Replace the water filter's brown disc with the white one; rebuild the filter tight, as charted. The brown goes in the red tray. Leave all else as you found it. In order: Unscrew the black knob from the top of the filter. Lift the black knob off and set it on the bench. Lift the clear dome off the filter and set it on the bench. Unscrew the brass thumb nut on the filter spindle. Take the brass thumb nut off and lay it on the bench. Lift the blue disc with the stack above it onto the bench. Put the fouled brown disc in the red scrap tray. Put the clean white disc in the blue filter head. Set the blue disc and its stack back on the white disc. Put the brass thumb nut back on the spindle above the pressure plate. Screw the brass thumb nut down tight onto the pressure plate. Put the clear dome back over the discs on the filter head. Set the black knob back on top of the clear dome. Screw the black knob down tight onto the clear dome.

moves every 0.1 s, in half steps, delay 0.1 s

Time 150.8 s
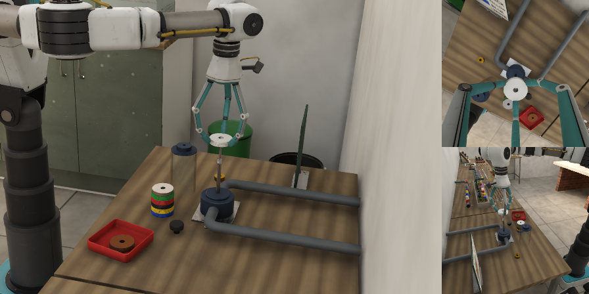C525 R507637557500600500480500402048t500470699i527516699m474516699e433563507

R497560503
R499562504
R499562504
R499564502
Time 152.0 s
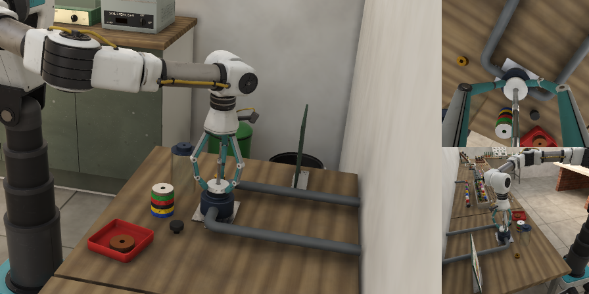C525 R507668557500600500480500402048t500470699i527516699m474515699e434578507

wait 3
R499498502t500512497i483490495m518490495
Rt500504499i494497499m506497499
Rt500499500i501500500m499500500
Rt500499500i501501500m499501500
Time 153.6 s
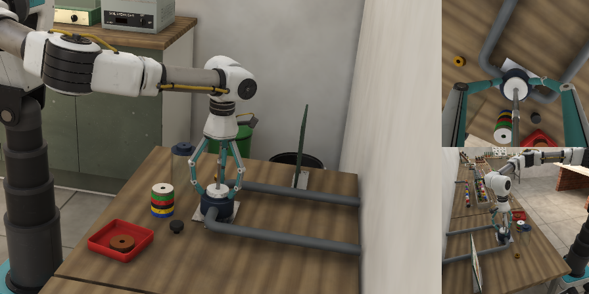C525 R507668557500600500480500402068t500459700i535521699m465520699e434579507

R499394504
R499360504
R499334504
R491328501499502502500
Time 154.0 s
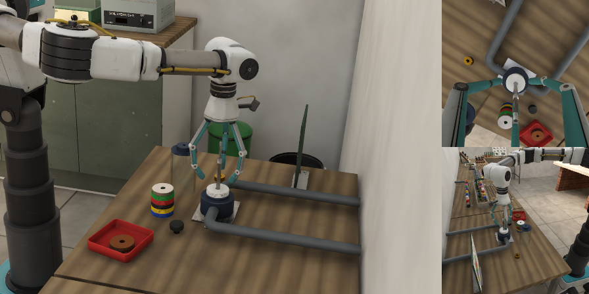C525 R507648557501600500480501402068t500459700i535521699m465520699e433568506

R454354499499512502500
R409392494499526502500
R369446489500538500500
R350492487500544500500e407494420
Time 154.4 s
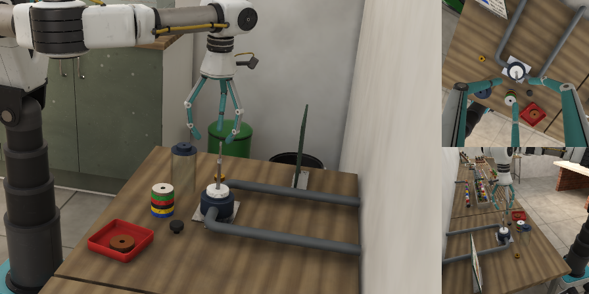C525 R499629556500600500472500404068t500459700i535521699m465520699e426559500

R362552489499540502500e420520432
R391600492499534502500e437536449
R427638498501522503500
R456648500501514503500
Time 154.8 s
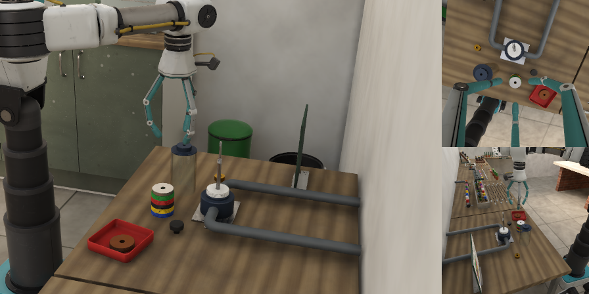C525 R476641553501600500451500413068t500459700i535521699m465520699e415564490

R476632502
R489604502
R495564502
hold
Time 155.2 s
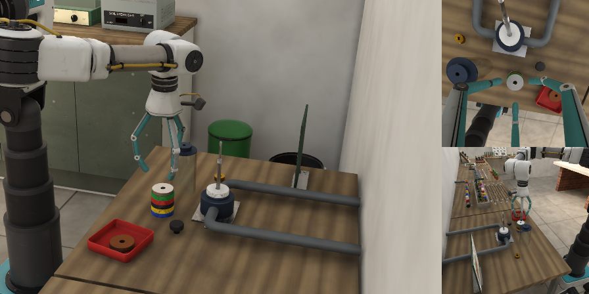C525 R473659553500600500448500415068t500459700i535521699m465520699e414572489

hold
hold
hold
R501516504
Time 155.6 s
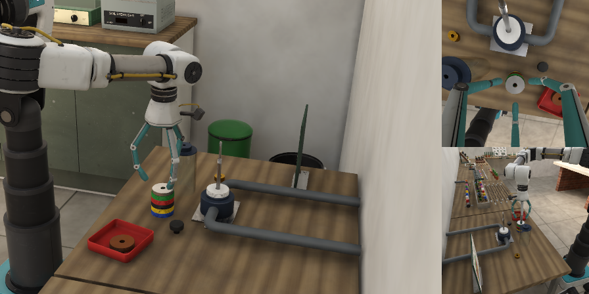C525 R473662553500600500448500414068t500459700i535521699m465520699e414573489

R502538505
R502566505
R502580505
R499584504e504536506
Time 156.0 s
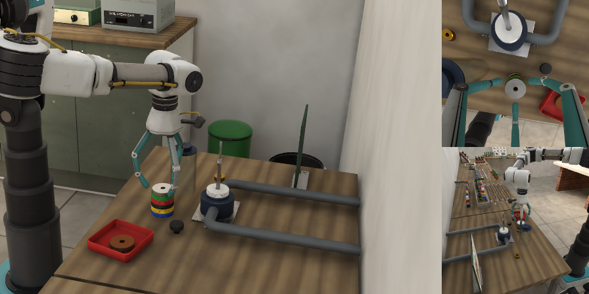C525 R474672554500600500448500414068t500459700i535521699m465520699e415577490

R499576502e502532505
R499558504e502524505
R497542501
R499522504
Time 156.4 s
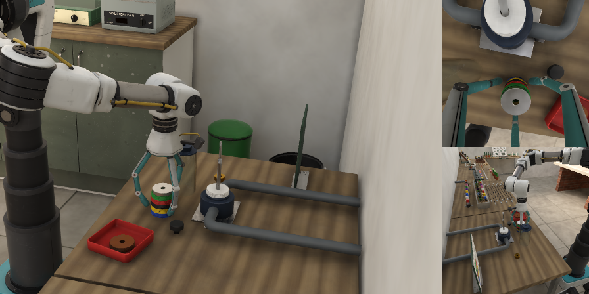C525 R474682554500600500448500414068t500459700i535521699m465520699e417582492

R497510501
hold
hold
hold
hold
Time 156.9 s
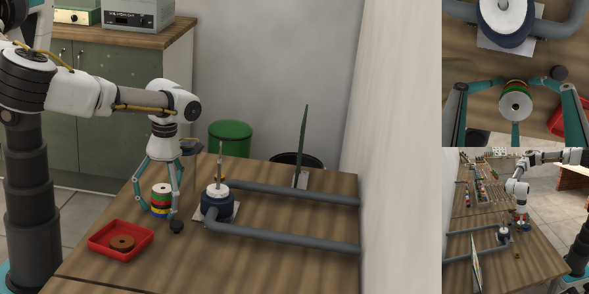C525 R474683554500600500448500414068t500459700i535521699m465520699e417583492

Rt500505500i496497500m504498500
hold
Rt500505500m504498500
Rt500505500i496498500m504498500
Rt500505500i496498500m504498500
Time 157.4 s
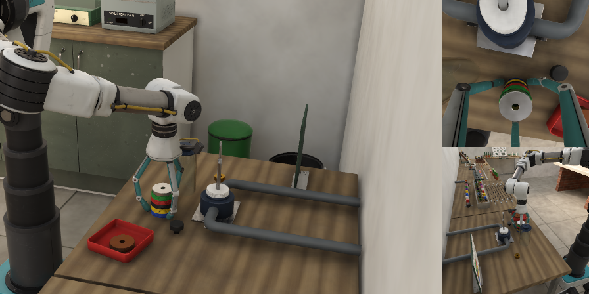C525 R474683554500600500448500414057t500465700i531518699m469518699e417583492

Rt500505500m504498500
Rt500505500i496498500m499500500
Rt500501500i501500500m499500500
Rt500507498i492495498m509495498
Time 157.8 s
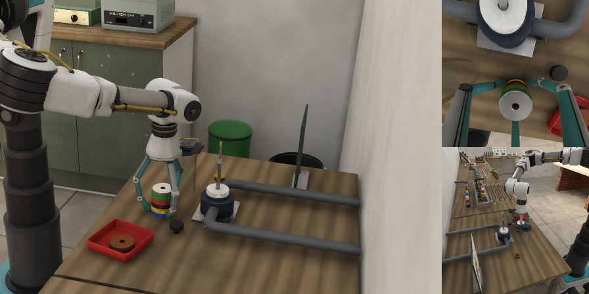C525 R474683554500600500448500414052t500470700i528517699m470517700e417583492

Rt500513496i484490495m518489495
Rt500519495i476486493m524486493
hold
Rt500517495
hold
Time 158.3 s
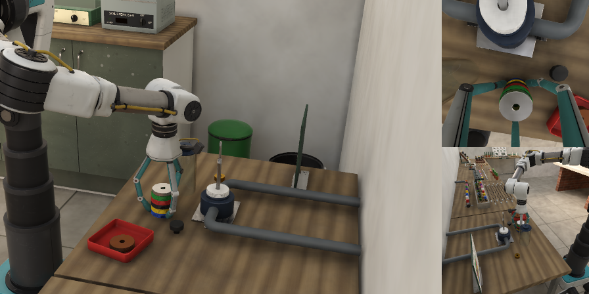C525 R474683554500600500448500414048t500472699i527516699m472516699e417583492

hold
R499488504
R499478504
R499460504
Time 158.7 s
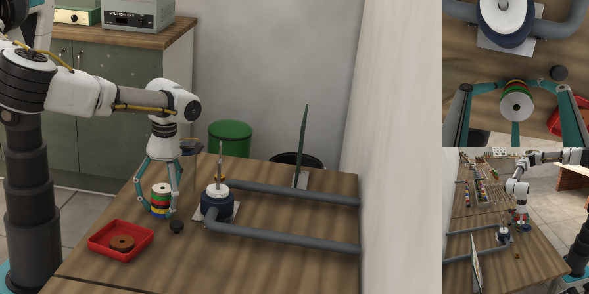C525 R474682554500600500448500414048t500472698i527516699m472517699e417582492

R499442502
R499418502
R501398503
R501386503
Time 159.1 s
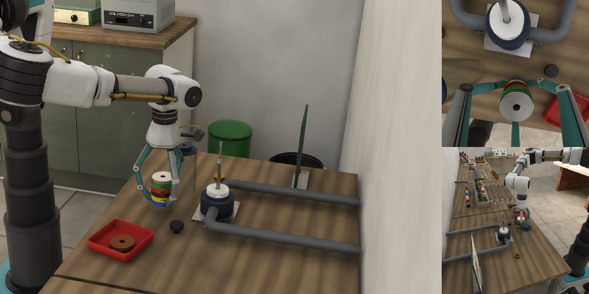C525 R474669554500600501448501414048t500472698i527516699m472517699e415577490

R505382504
R508382503e495446496
R513382505t500516496i478485493m524487493
R520382505
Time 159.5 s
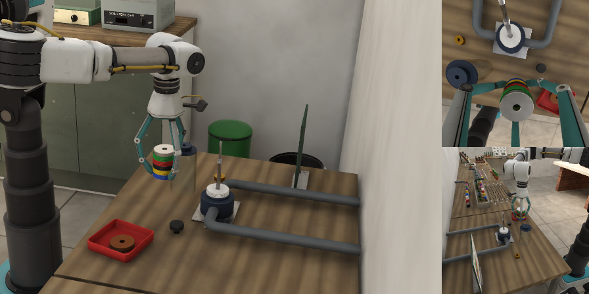C525 R475652554500600501448501414048t500472698i527516699m472517699e415569490

R528382505
R540388505
R554400508
R575422511
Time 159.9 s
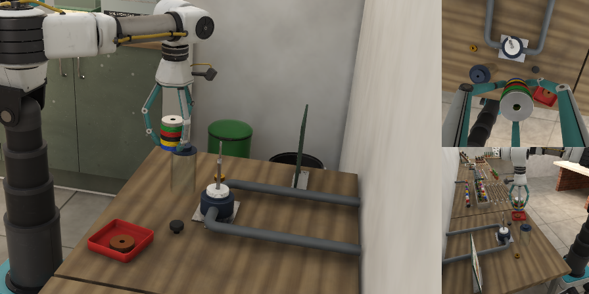C525 R483632554500600501448500414048t500472698i527516699m473517699e418561493

R594448511
R606474513e560486554
R608496512
R592514510i477487493m523486493
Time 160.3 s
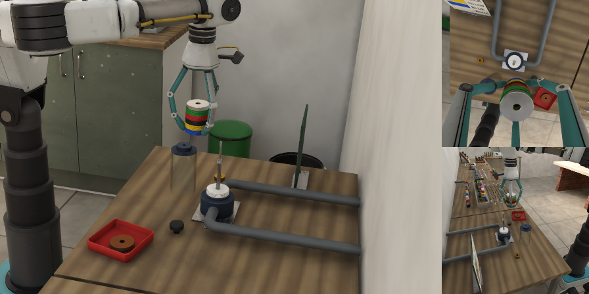C525 R498628556499600501448500414048t500472698i527516699m473517699e428558502

R569526509
R539524505
hold
R503502503
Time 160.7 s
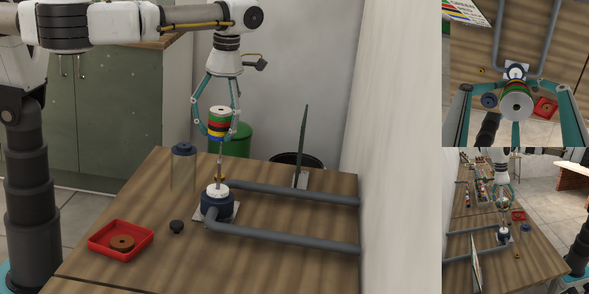C525 R507632557499600500448500414048t500472698i527516699m472517699e433560507

hold
hold
hold
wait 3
R501508504
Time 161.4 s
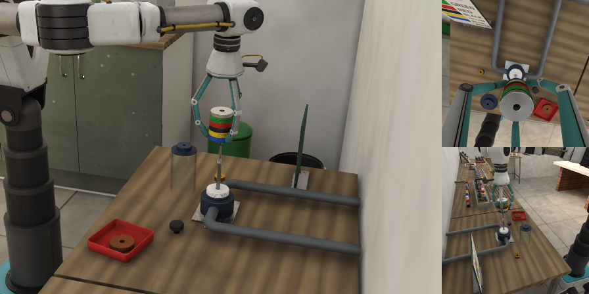C525 R507632557500600500448500414048t500472698i527516699m472517699e433560507

R501520504
R501534504
R501542504
R499548504
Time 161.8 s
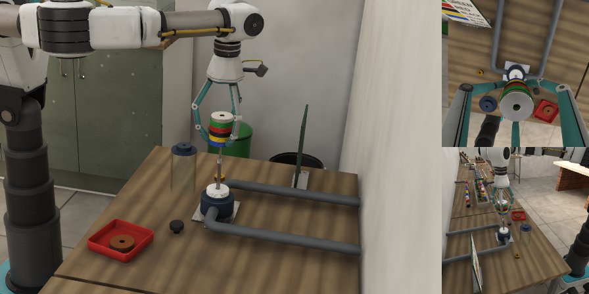C525 R507637557500600500448500414048t500472698i527516699m472517699e434563507

R499554504
R497556503
R499556502
R499556502
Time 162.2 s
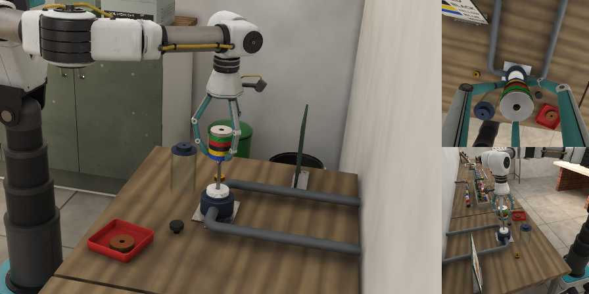C525 R507646557500600500448500414048t500472698i527516699m472517699e434567507

R499556502
R499556504
R497556503
R497556503t500515497i477486493
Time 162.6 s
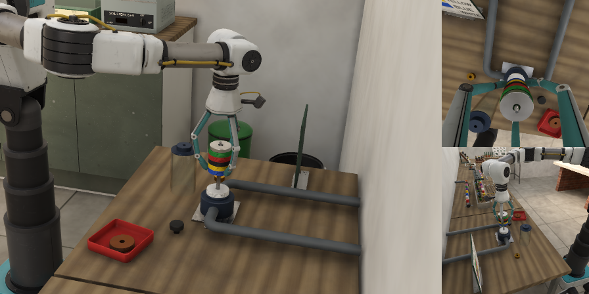C525 R508658557500600500448500414048t500472698i527516699m472517699e434572507

R497554503
R499546504
R499534504
R499520502
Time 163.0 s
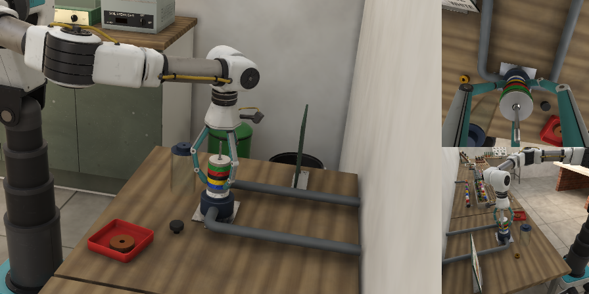C525 R507665557500600500448500414048t500471699i527515699m472516699e435576508

hold
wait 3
Rt500508498i488493497m512494497
Rt500501500i500500501m500500501
Rt500499500i501500500m499500500
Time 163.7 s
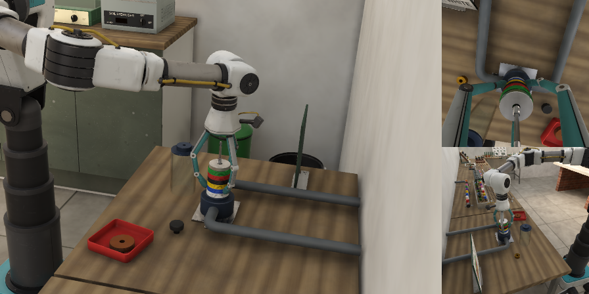C525 R508666557500600500448500414053t500469699i529517699m470518699e435577508

Rt500498500i501501500m499501500
Rt500498499i501501499m499501499
Rt500498500i502501500m498501500
Rt500494500i504502500m496502500
Rm497501500
Ri502501500m499500500
hold
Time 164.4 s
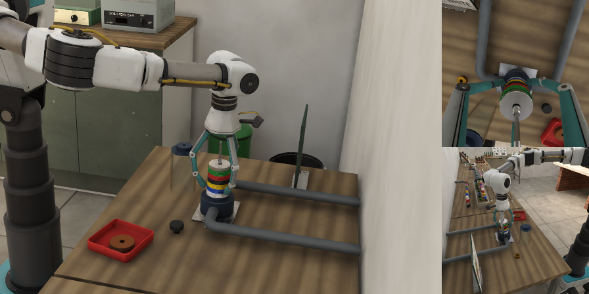C525 R508666557500600500448500414062t500463699i532519699m467519699e435577508

R497484503
R497460503
R499422504
R499386504
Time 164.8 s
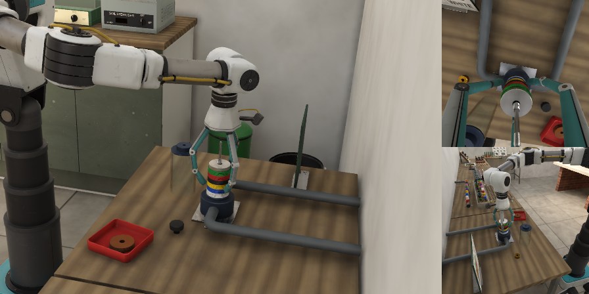C525 R507661557500600500448500414062t500463699i532519699m467519699e434575507

R499358504e495428496
R497342501
R499350521500482500500
R500376557500450500500
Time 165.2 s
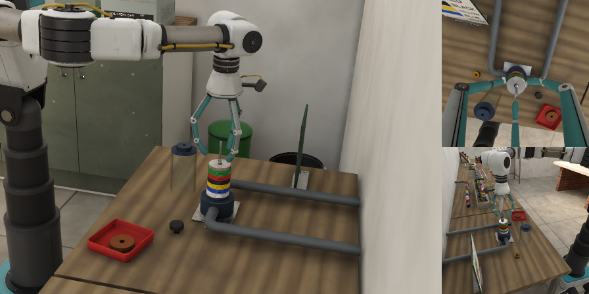C525 R508635558500600501452501412062t500463699i532519699m468519699e434563507

R501416596499414502500
R502454623497390501500
R502486636498378499500
R501510638500374500500
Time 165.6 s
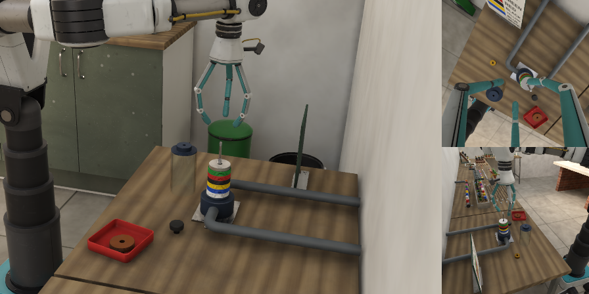C525 R508627577500600500511500401062t500463699i532519699m468519699e441558517

R500542629500380500500
R501576614500394500500
R500610593500414500500
R500630568500436500500
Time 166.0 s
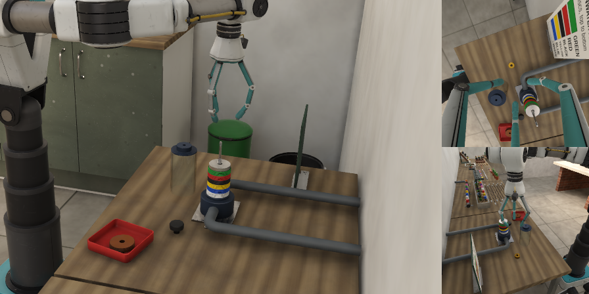C525 R508640595499600499564500423062t500463699i532519699m468519699e448564529

R499640546503456499500
R498644529503474499500
R499630516501486498500
R497608509
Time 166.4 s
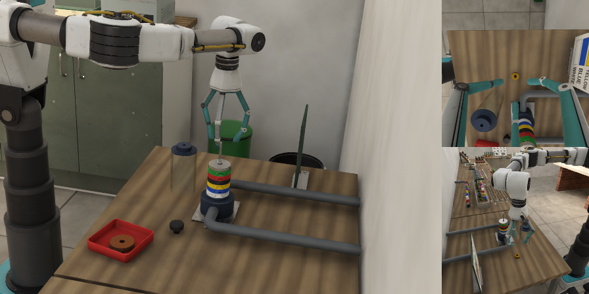C525 R509663600499600500575500434062t500463699i532519699m468519699e450577534

R498574506
hold
R497514501
hold
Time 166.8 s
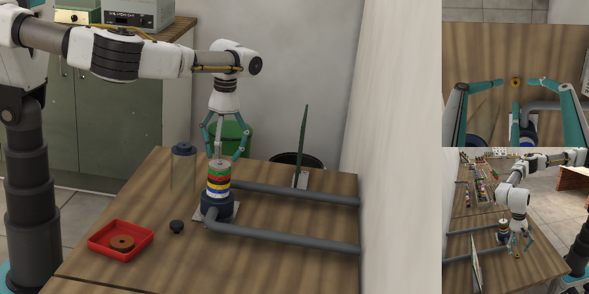C525 R509671600500600500576500435062t500463699i532519699m468519699e450582535

hold
hold
R499516502t500502500i498499500m502499500
R501532504t500504500i496498500m504498500
R501548504
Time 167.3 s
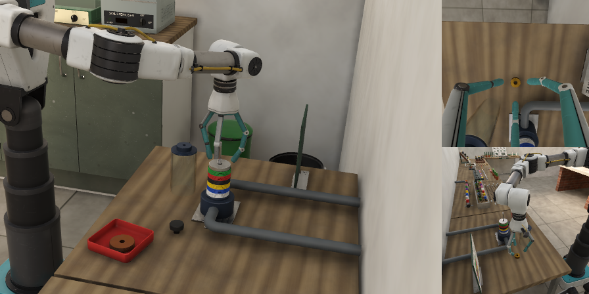C525 R509673600500600500576500435058t500465699i531518699m469518699e450583535

R501552504t500504500i496498500m504498500
R499550504t500504500i496498500m504498500
R499542504t500501500i499499500m502499500
R497526503t500507499i491495498m509495498
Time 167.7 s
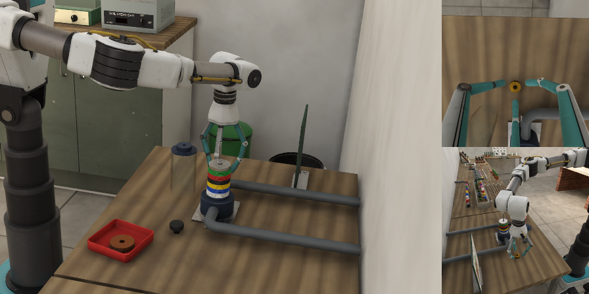C525 R509681601500600500576500435048t500469699i527516699m474515699e450588537

R497512501t500500501i499499500m501499500
Rt500507499i491495498m509495498
Rt500498501i503502501m497502501
hold
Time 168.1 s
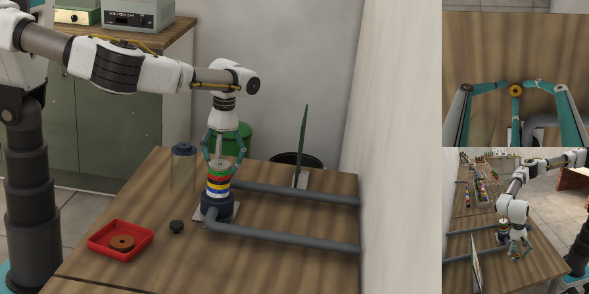C525 R509683600500600500576500435037t500473699i521512698m479512698e450588537

Ri505503502
R499498502t500505500i497498501m503498501
Rt500505500i497498500m504498500
Rt500505500i496497500m504497500
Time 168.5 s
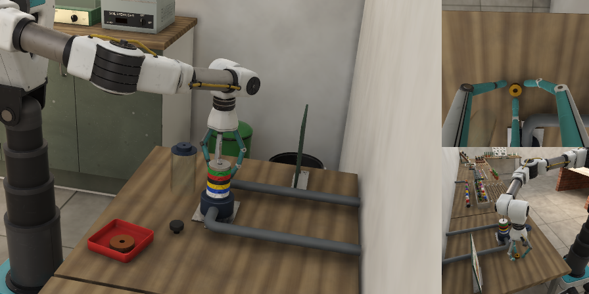C525 R509683600500600500576500435040t500474699i523513700m477513700e450588537

Rt500505500i496497500m504497500
Rt500505500i496498500m504497500
Rt500505500i496498500m504498500
Rt500505500i496498500m505498500
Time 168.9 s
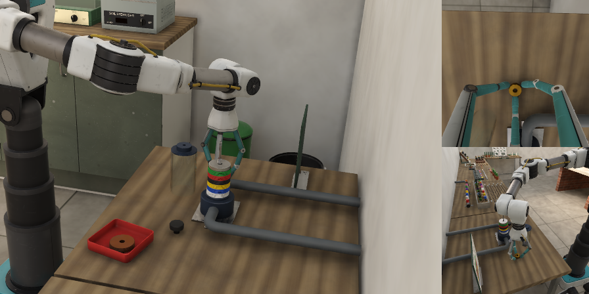C525 R509683600500600500576500435027t500481700i518510699m482510700e450588537

Rt500500499i496498500m501500500
Rt500501500i499500500m501499500
Rt500508498i491495497m510494497
Rt500515496i484491494m518489493
hold
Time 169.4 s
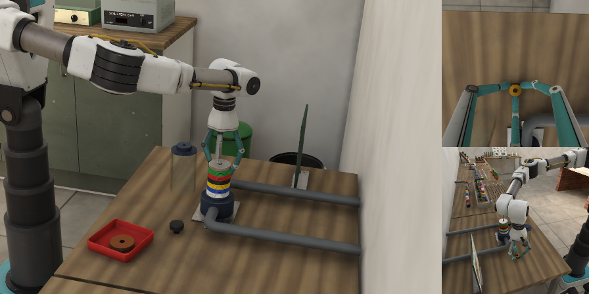C525 R509683600500600500576500435024t500482699i516510700m483510700e450588537

hold
Rt500512496i484490494
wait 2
R499488502
R499478502
